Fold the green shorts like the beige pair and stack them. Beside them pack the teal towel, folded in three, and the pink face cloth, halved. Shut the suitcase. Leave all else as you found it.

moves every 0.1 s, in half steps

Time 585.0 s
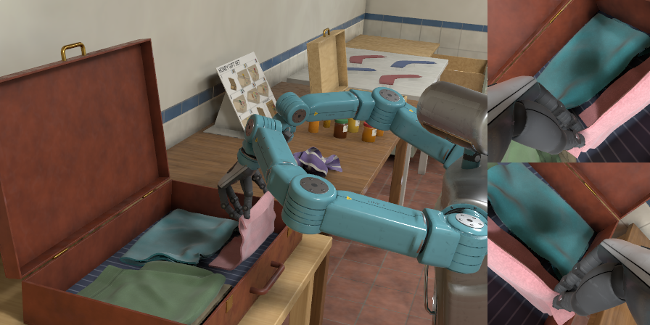C520 R525669684527596489411529535000t515537626i522551626m506550625e600618712 L507669639527596489589471465000t515464626i521449626m506449626e537631567

R514518495498500491500 L514516495498500491500
R514520495498500491500 L514520495496500490500
R514520495496500490500 L514520495496500490500
R514520495495500491500e498504501 L513520497496500490500
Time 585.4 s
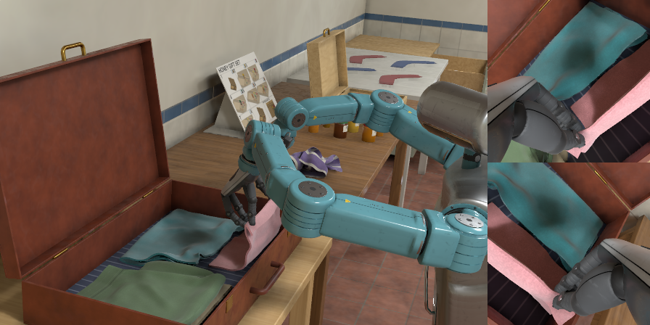C520 R528673683534593487413536534000t515537626i522551626m506550625e599620712 L511673638534593487587464466000t515464626i521449626m506449626e537633567

R512520495496498493500 L512520495498500491500
R512518495498498491500 L513520494496500493500
R513520494498500491500 L513520494496500493500
R513520494496502493500 L513520497496500493500
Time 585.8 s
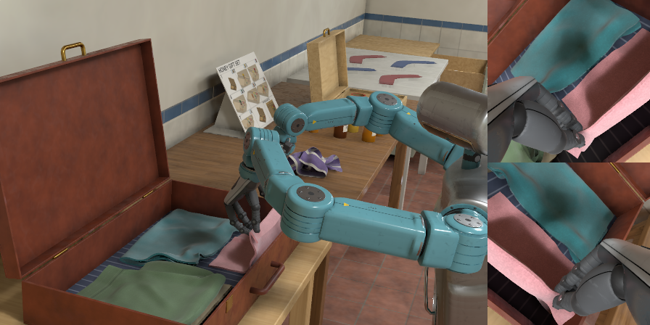C520 R531677681539591485415541533000t515537626i522551626m506550625e599621712 L513677637538591485585459467000t515464626i521449626m506449626e537635567

R513522497496500493500 L513520497498500491500
R511522498496500493500 L513522497498500491500
R510522496496500493500 L510522494496500493500
R510522496498500494500 L509522495
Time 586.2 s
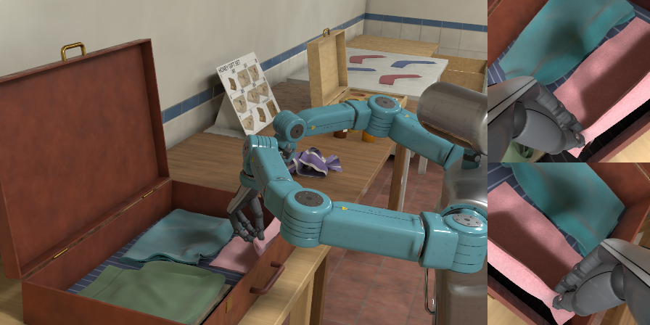C520 R534682680544588482418547532000t515537626i522551626m506550625e599624713 L516682636544588483582453468000t515464626i521449626m506449626e537638567

R510522496 L509522498500500497500
R507520496 L506520498
R504518499 L506518498e499502496
R503514500 L503514497
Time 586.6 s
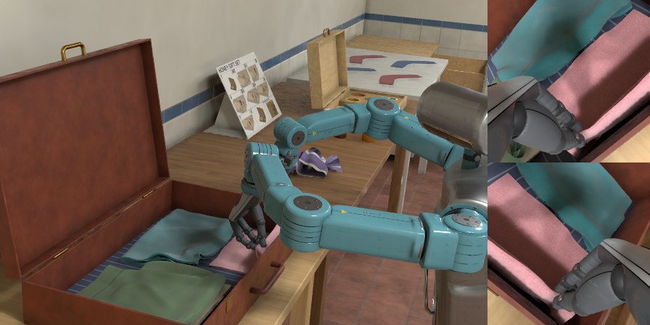C520 R535686680544588482418548532000t515537626i522551626m506550625e599626714 L518686635545588483582452468000t515464626i521449626m506449626e536640566

R503508500 L502508499
R502504499 L502506499
hold
hold
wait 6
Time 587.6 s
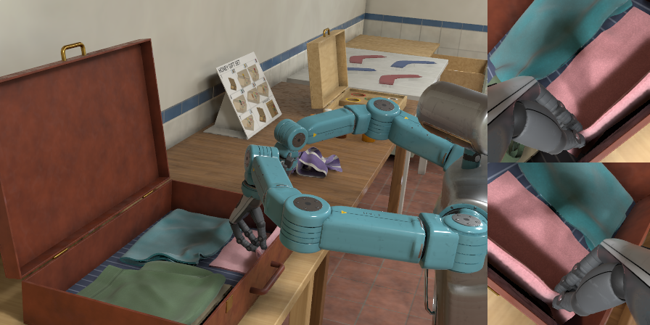C520 R535687680544588482418548532000t515537626i522551626m506550625e599626714 L518687635545588483582452468000t515464626i521449626m506449626e536640565

R496500501501500502500 L497500503500500503500
R493502504503500503500 L493500504501500504500
R490502504504500507500 L490502504502500506500
R487502503504500510500 L487502503504500510500
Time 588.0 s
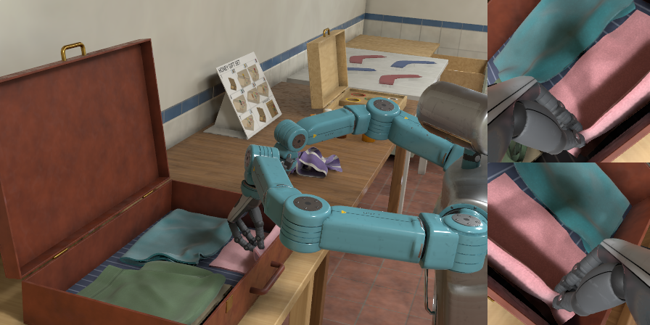C520 R533687680541590484416544532000t515537626i522551626m506550625e599626714 L516687636541590484584456467000t515464626i521449626m506449626e536640565

R484502506503500513500 L484504506505500514500
R483506507505500514500 L483506507505500514500
R484506509506500516500 L483508507506500516500
R484506506507500517500 L484506506506500516500
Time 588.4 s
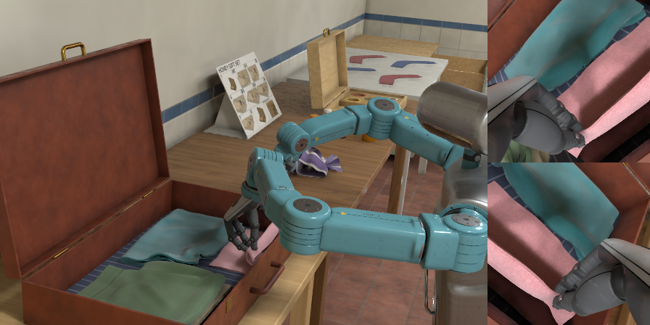C520 R529689682531594488412533534000t515537626i522551626m506550625e600626715 L512689638531594488588467466000t515464626i521449626m506449626e536641564

R486508505507500517500 L484508506506500516500
R487510506506500516500 L484510506506500516500
R487510506506500516500 L486510505507500517500
R488512505506500516500 L487510503507500517500
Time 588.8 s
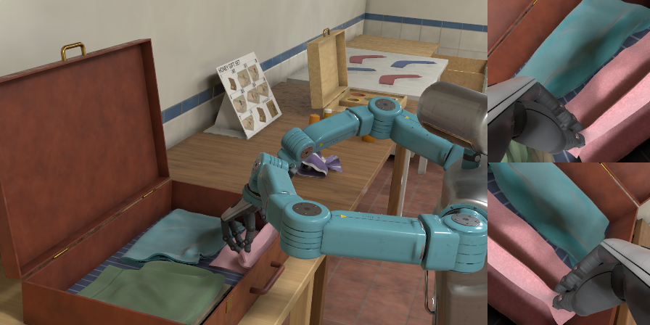C520 R526691683519598493409521535000t515537626i522551626m506550625e601626717 L508691639519598492591480464000t515464626i521449626m506449626e536642562

R488512505506500516500 L487512503506500516500
R488512505506500516500e501498502 L486514505506500516500
R488512505506500516500e501498502 L487512506506500516500
R489512502505500517500e503500503 L488512505506500516500
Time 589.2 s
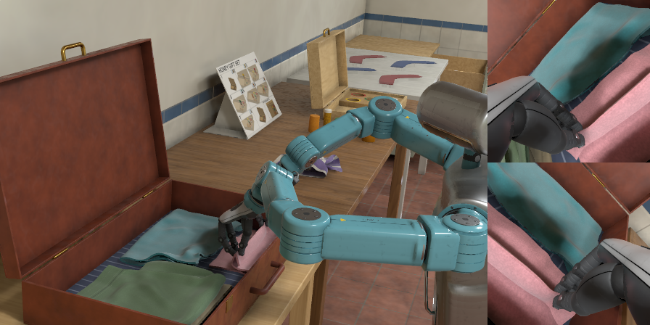C520 R523693684509600497407510536000t515537626i522552626m506550625e601626717 L505693640509600496593491464000t515464626i521449626m506449626e536644560

R490514504505500517500 L488514505506500516500
R491512505507500517500 L488514505507500517500
R491514505507500517500 L490514504507500517500
R491514502506500516500 L491514502506500516500
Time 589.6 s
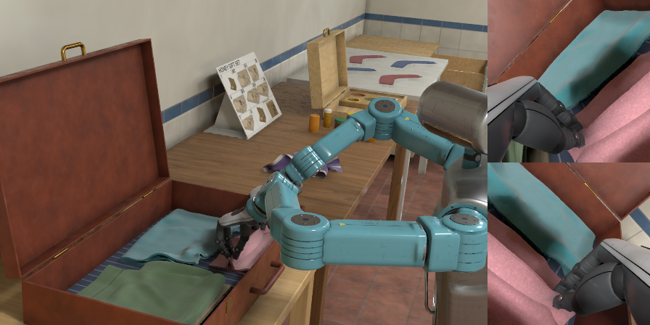C520 R520696685495600502407494536000t515537626i522552626m506550626e602627718 L502696641495600502593506464000t515464626i521449626m506449626e536646558

R494514502505500514500 L493512501506500513500e499506493
R496512501505500512500 L494510502505500512500e500504494
R497508500504500507500 L497508503504500510500e500504497
R499504498502500506500 L498506501502500506500
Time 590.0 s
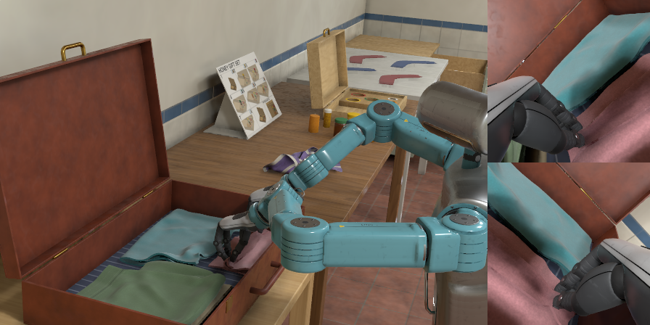C520 R519698686487599505408486536000t515538626i522552626m506551626e602629719 L501698642487599505592514464000t515463626i521449626m506448626e536648557

R500504500501500504500
hold
L500502500
hold
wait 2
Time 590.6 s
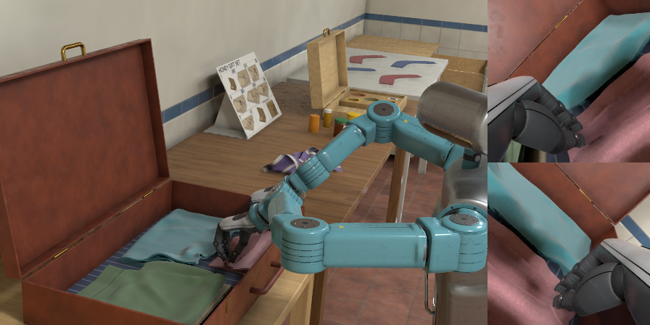C520 R519699686486599505408485536000t515538626i522552626m506551626e602630719 L501699642486599505592515464000t515463626i521449626m506448626e536648557

R498502501501500502500t504534484i497478489m499491494 L498502501501500504500t504465484i498521490m499509494
R496502501501500504500t502516493i499496498m498502498 L496502501502500506500t502483493i500505497m499498498
R494502502502500506500t500494498i499512499m498512499 L493502501502500506500t501505498i500488499m499485500
R490500504504500507500t500485499i499517499m498517500 L490500504502500506500t500514499i500483500m500487499
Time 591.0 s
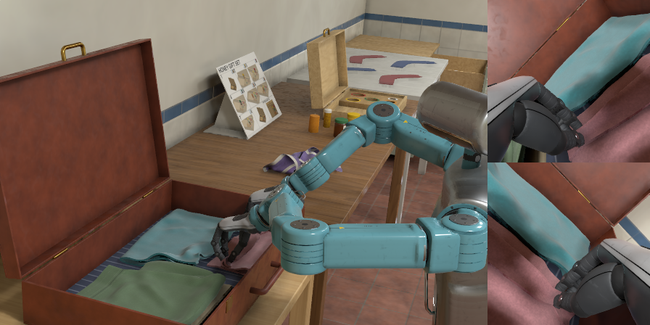C520 R518699686483598506408482536002t515538624i521555626m505555625e602630719 L500699642483598506592518464004t515463624i521445626m504442625e536649557

R488500505502500506500t500482500i499518499m499517501 L488500505502500506500t500517499i499481499m500485499
R487498506502500506500i500511500m499510501 L487498506502500506500t500515500i500489500m500492500
R486498505502500506500t500495500i500503500m500503500 L486498505502500506500t500510500i500497500m500496501
R486498505502500506500t500498500 L486498505502500506500m500500501
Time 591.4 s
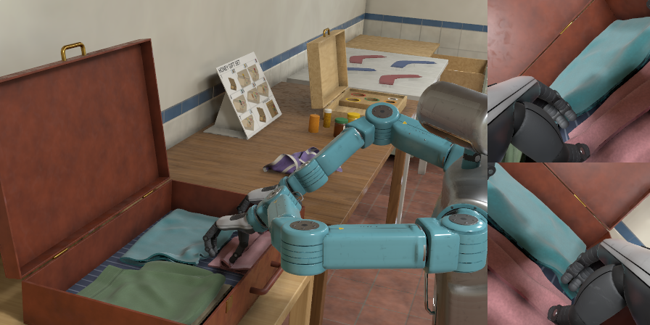C520 R516698687479597508409478535035t515521624i521572625m504571625e601631719 L497698643479597508591522464036t515480624i521428625m504429625e536649557

R484498506501500507500 L487498506502500506500
R484498506501500507500t500501500 L485498508504500507500t501500500i500501500
R485496508504500507500 L484498506504500507500t500498500
R487498506504500507500t500502500 L486498505501500507500t500497500
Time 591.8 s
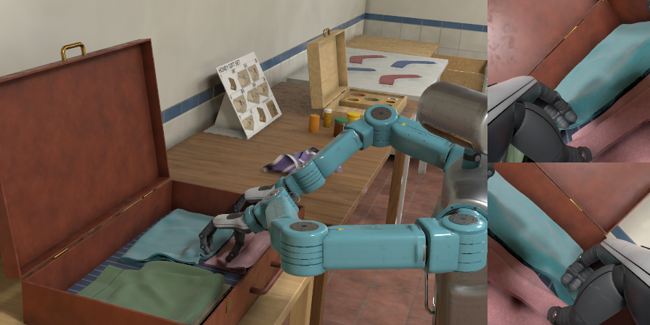C520 R512698689474596510410473535034t515521624i521571625m504571625e600632718 L494698645474596510590527465038t515482624i521430626m504429626e536650558

R488498505502500506500 L488498505501500507500t500496500
R490500504502500506500 L490500504502500506500t500496500
R490498504502500506500 L490500504502500506500t500496501
R490500504502500506500 L489498502504500507500
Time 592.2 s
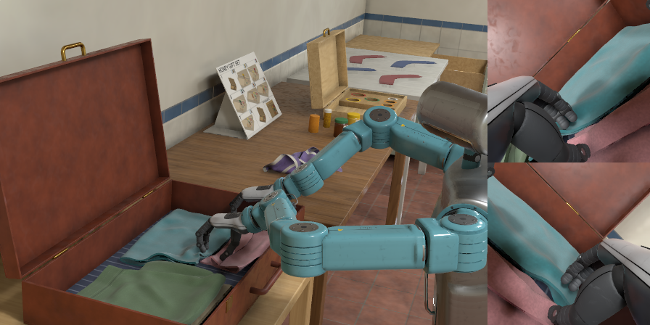C520 R510697690470595512412468534033t515523624i521571625m504571625e600633718 L491698646470595511588532465034t515478624i521430626m504429626e536651559

R490498504502500506500 L488498505504500507500t500497500
R490498504502500506500 L490498504502500506500
R490492504501500504500 L493492504
R491484502 L493484504
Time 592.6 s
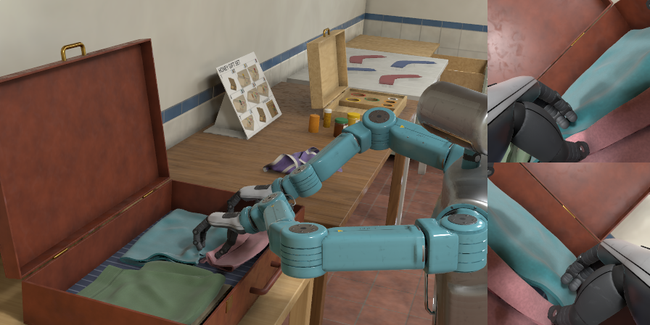C520 R507697691467593513413464534033t515523624i521571625m504571625e600634717 L489697646467593513587536466031t516476624i521430626m504429626e536652559

R496470501 L494472502t499500500
R498460501499500498500 L496462501499500498500t499501500e498472501
R498450501499500496500 L498450501499500496500t500501500e498464501
R498442501498500494500 L500442500498500494500e498462504
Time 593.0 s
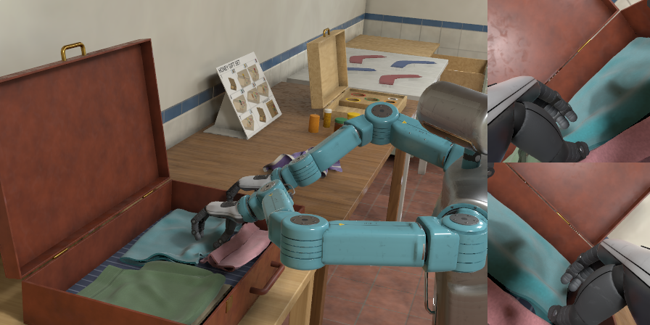C520 R507688691468594513413465534033t515523624i521571625m504571625e601629717 L488689647468594513587535466031t515476624i521430626m504429626e536646559

R499440498496500493500 L500440500496500493500
R500442500498500491500 L500440500498500491500
R502448499498500491500 L501446502498500491500
R502456499498500494500 L502456499498500494500
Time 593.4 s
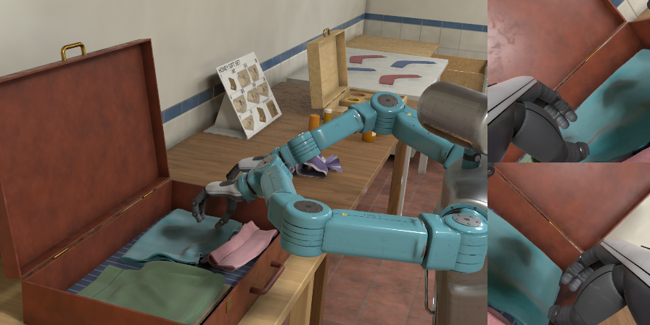C520 R507676691473596510411471535033t515523624i521571625m504571625e602622717 L488676647473596511589529465032t515476624i521430626m504429626e536640560

R500468500 L500468500497500497500
R500478500500500497500e502482493 L500478500
hold
R500496500
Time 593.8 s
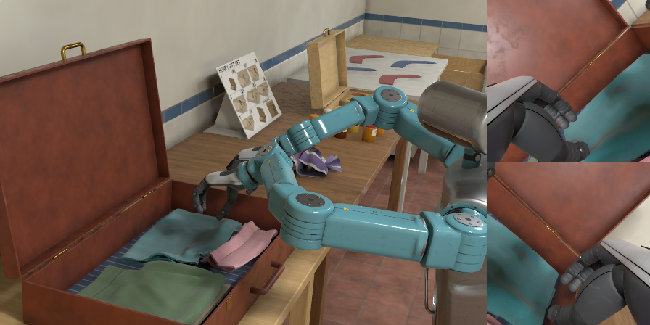C520 R507671690475596510410473535033t515523624i521571625m504571625e603618715 L489671647475596510590527465032t515476624i521430626m504429626e536637561

hold
hold
R503504500t500497500i500503500m500503500 L502504499500500497500t500503500i500498500m500498500
R506510498499500498500t500492500i500508500m500509500 L503508497t500508500i500492500m500492500
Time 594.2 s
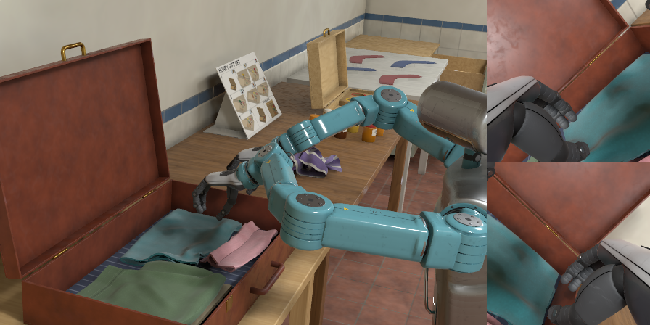C520 R507672690475596510410473535034t515522624i521571625m504571625e603619716 L489672647475596510590526465033t515477624i521429626m504429626e536637561

R509516498497500497500t500492500 L503514497499500496500t500509500i500491500m500492500
R510520496499500496500 L506520498
R512524495498500494500 L509526498498500494500
R513528494498500494500 L510530496498500494500
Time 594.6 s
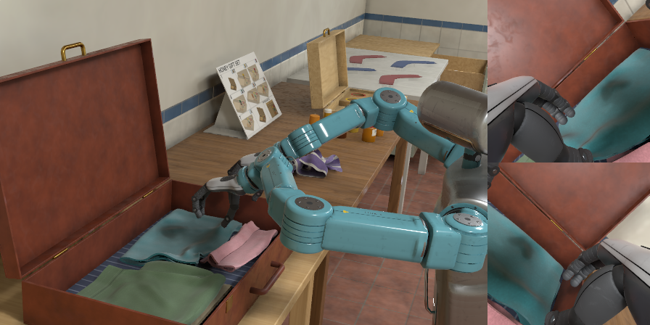C520 R509676690478597508409477535049t515515624i521579625m504579625e603620716 L490676646478597509591523465049t515485624i521421626m504421626e536639560

R513532497498500494500 L509530498498500494500
R513532497498500494500 L507532496498500494500e498506501
R510532496498500494500 L506532498498500494500
R507532496498500494500 L506530498498500494500
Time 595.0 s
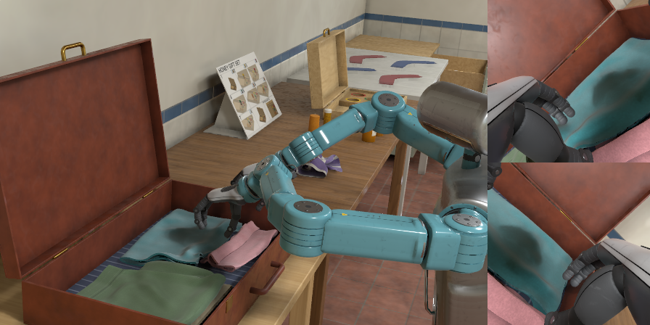C520 R512683689482598507409481536050t515514624i521579625m504580625e602623717 L492683645482598507591519464050t515486624i521420626m504421626e536641560

R506530498498500494500 L506530498498500494500
R504526499499500496500 L504526499
R502518499500500497500 L502518499499500498500
R502512499 L502514499500500497500
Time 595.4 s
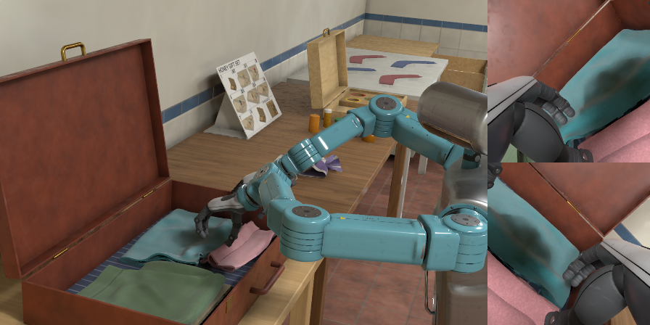C520 R513688688485599506408484536050t515514624i521579625m504580625e602625717 L493688645485599506592516464050t515486624i521420626m504421626e536643560

R502508499499500498500
L500502500
hold
hold
R500502500501500502500t500506500i500495500m500495500 L500502500498500501500t500494500i500505500m500505500
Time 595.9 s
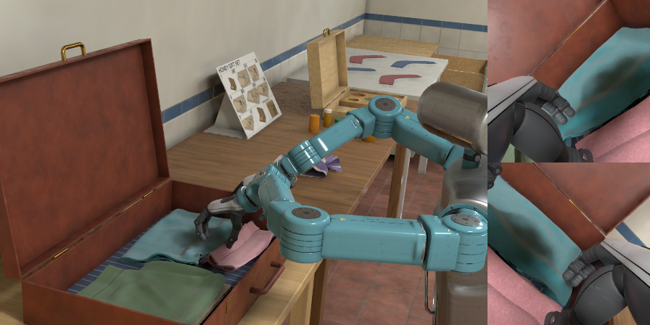C520 R513689688486599505408485536050t515514624i521579625m504580625e601625717 L493689645486599506592515464050t515486624i521420626m504421626e536644560

R502506499503500503500 L503506500500500503500
R503510500501500504500m500495500 L504510499502500506500i500505500
R503514500501500507500t500506499i500496499 L503514497504500507500t500494499i500504499m500502499
R504518499502500509500t500501500i500499500 L504518499504500507500t500499500i500502500m500501500
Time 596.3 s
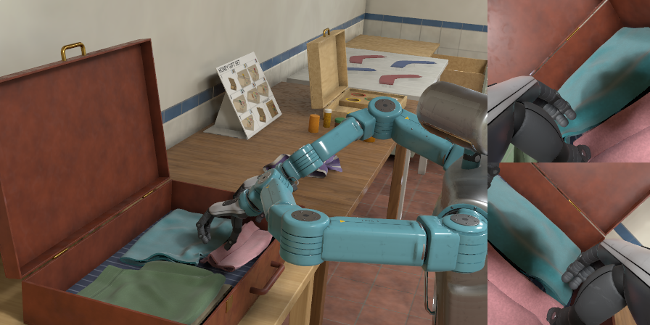C520 R514690688483598506408482536039t515520624i521574625m504574625e602627718 L493690645483598507592518464039t515480624i521426626m504426626e536645559

R504520499505500509500t500504500i500497500m500498500 L504520499502500509500
R503518500504500507500t500498501i500501501m500499500 L503520497502500509500
R502518499501500504500 L502520499
R502518499500500503500m500501500 L500518500501500502500
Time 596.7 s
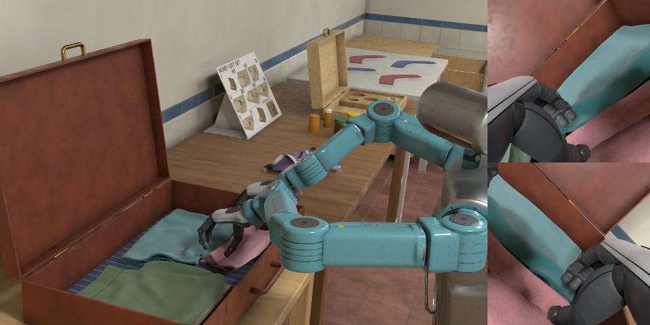C520 R514694688478597509409476535036t515522624i521572626m504573625e601629719 L494695644477597509590524465037t515479624i521427626m504427626e536649558

R499516498t500499500 L500514500e500500503
R500512500 L500512500
R500508500 L500508500
hold
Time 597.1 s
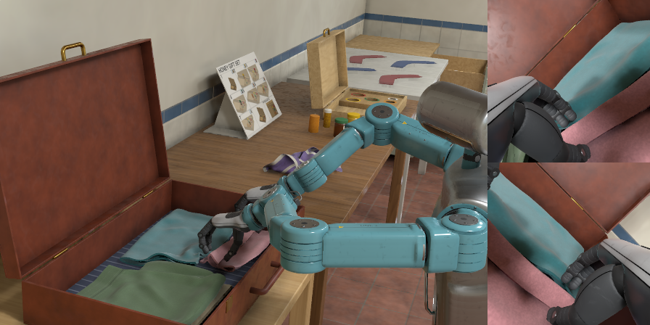C520 R514697688477597509410475535038t515520625i521573626m504574625e601631719 L494698644477597509590525465037t515479624i521427626m504427626e536649558

hold
hold
R497500500500500497500t500506500i500493500m500495500 L497500503499500498500t500495500i500506500m500506500
R494502502 L494502502499500496500
R494502502499500496500t500506500i500493500m500495500 L494502502499500496500i500506500m500506500
